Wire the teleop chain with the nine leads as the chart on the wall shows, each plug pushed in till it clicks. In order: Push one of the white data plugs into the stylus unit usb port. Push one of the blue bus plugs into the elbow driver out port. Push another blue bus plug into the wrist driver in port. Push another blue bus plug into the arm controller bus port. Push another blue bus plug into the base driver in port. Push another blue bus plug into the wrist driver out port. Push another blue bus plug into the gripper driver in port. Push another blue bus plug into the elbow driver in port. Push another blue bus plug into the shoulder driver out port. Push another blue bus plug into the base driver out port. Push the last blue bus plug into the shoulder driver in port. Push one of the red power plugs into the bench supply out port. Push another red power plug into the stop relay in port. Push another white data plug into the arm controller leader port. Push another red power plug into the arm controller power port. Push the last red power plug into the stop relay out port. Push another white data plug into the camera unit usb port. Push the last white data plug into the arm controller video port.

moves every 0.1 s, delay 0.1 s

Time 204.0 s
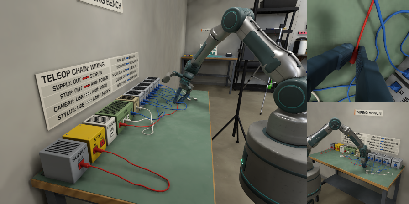C520 R537606536463593501407463502012e597482473

hold
hold
hold
hold
R504482497
R509465493500499499500
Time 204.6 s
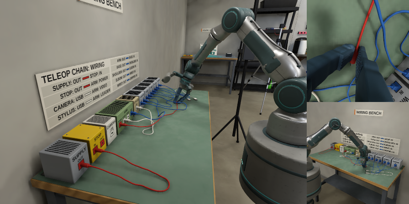C520 R538606536462593501407462502009e597480472

R524463482500497498500
R540477470500496497500
R549489465500496497500
R550496460499495496500
R542499454499492495500
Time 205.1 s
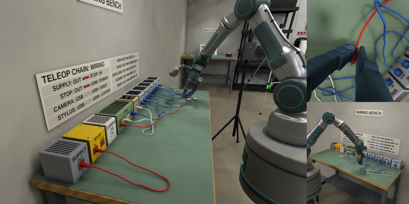C520 R555593523465594499406466496009e609465459

R526498448500489495500
R498496445500487496500
R472495445500486497500
R459495445500485497500
R458494445500485498500
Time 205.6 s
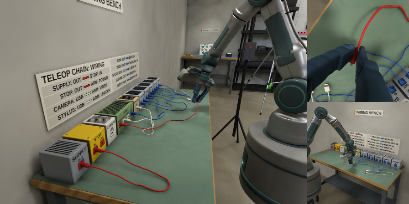C520 R556592496473596494407473476009e607458444

R459493446500485499500
R459494445499485499500
R458495445499485499500
R457495446500484499500
R457495446500484500500
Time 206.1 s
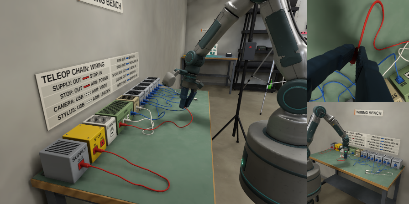C520 R536589471479597489415476453009e600457435

R457496446500485500500
R458497446500485500500
R458498446500485499500
R458499446501485499500
R457499446501485500500
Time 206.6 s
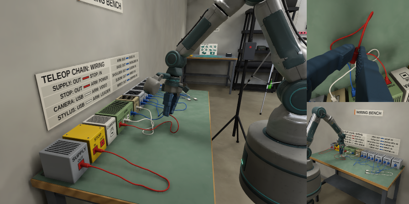C520 R513588443486598486431480431009e587460425

R457500446500485500500
R458501447500485500500
R458501447500485500500
R458501447501485500500
R458502448501485500500
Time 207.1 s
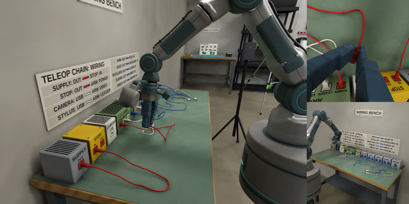C520 R487589412493599485455483412009e568471412

R458503452501486500500
R460508465500489501500
R463514480500493501500
R468517494
R475516502499499501500
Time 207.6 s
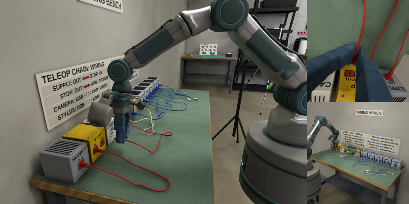C520 R467593394496599486472486405009e554484405

R487509503
R496502502
hold
hold
hold
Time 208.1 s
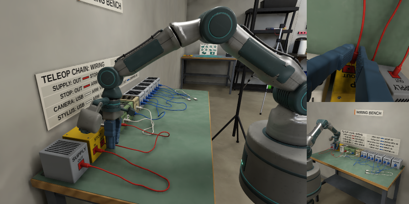C520 R460598395496599485473485405009e549491406

hold
R502498501
hold
R502498501
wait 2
R500499501
R498499502
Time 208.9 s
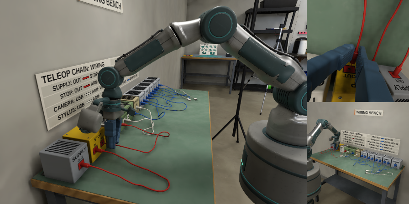C520 R460598395496599485473485405009e549491406

R497499503
R496498503
R496498502
R496498502
R496499502
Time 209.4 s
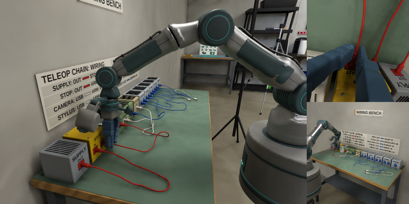C520 R458598396496599485473485405009e548493406

R496498502
R495498502
R494498503
R493499503
hold
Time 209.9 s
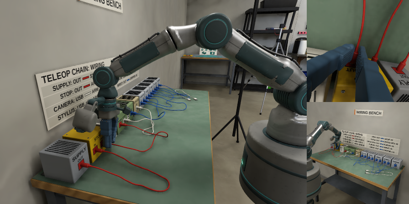C520 R456598397497599485473485405009e546497407

hold
R499498501
R501498501500500501514
R501498501500500501507
hold
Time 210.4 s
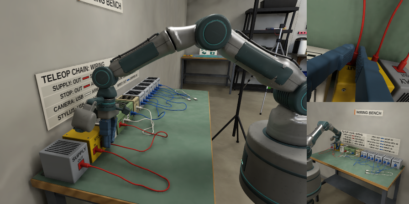C520 R455598397496599485473485405010e546496407

hold
hold
hold
R502495501
R505480500
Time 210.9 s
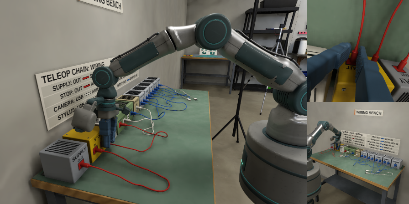C520 R455598397496599485473485405016e546496407

R509464502500499500500
R518462515500493500500
R528473532500486500503
R534486546499482500500
R537495552498479500505
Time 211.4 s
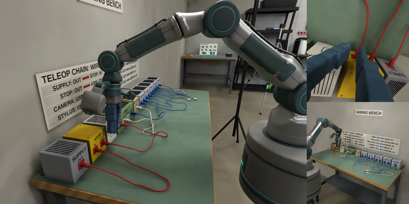C520 R464584406497599485487485402016e556483412

R538501555498478499500
R538501556499478499500
R538501556499478499500
R539501556499478499503
R539501556499478499500
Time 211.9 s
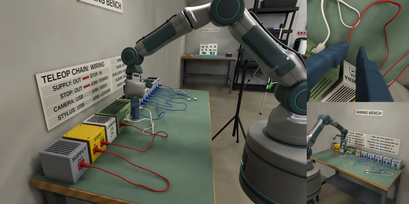C520 R484584435504598482527481406024e565476426

R539501556500478498500
R539502556500478498500
R539501556500478499504
R539501556500478499500
R538501556500478498500
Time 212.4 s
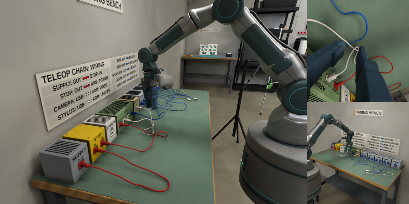C520 R505585465512598483562479425028e572474439

R538502557500478498500
R539502557500478498503
R539501557500478498500
R538501556501478498500
R538501556501478498500
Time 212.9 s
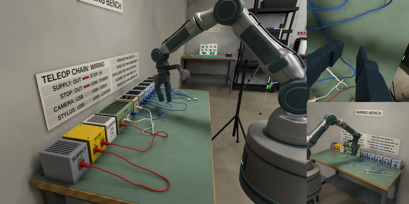C520 R523586492519597487585477453031e577475449

R538501556501478498504
R538502557501478498500
R537502557501478498500
R537501557501478498500
R537501556502478498503
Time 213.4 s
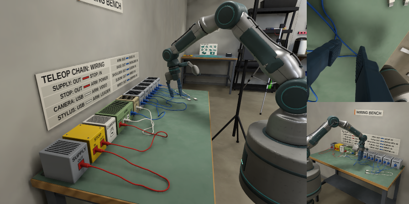C520 R546587525525597497597475495035e586480464

R537501556502478498500
R535504553502479498500
R528514543502483499500
R519523530502488499500
R510517515
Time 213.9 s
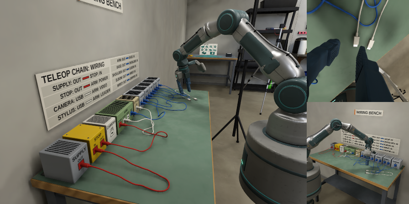C520 R564592551526596507592473529038e591486475

R503506504501498500500
hold
hold
hold
hold
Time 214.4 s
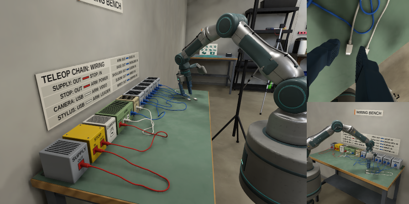C520 R565595553526596509591472532038e592487476

hold
R500499498
hold
R500498498
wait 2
R500509499500495500485
R500518500500491500500
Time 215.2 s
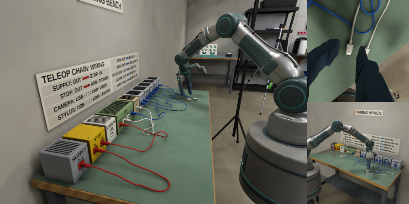C520 R565595553526596509591472532038e592487475

R500519499501493500500
R501513499
R501508499
R501506499500500500496
R500504498
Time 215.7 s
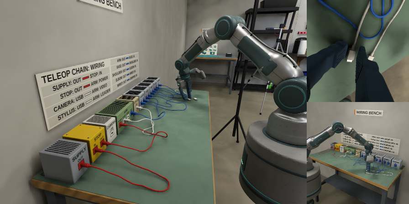C520 R565604553526596512587472540020e590490477

R499503498
R499502498
R499502499
R500501499500500500481
hold
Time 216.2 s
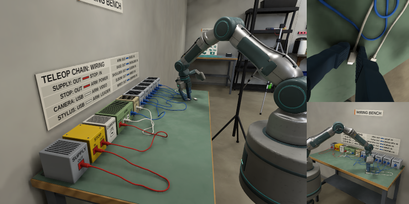C520 R564606553526596511587472540017e590491478

R501500499
hold
hold
hold
R501479499
R501458499501500501500
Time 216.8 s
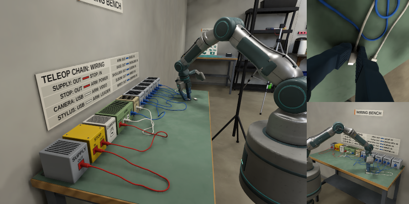C520 R564605553526596511587472540015e590491478

R501445500507501504500
R501445503512503506500
R499442510514506508500
R499439516514508509500
R499437519514510509500
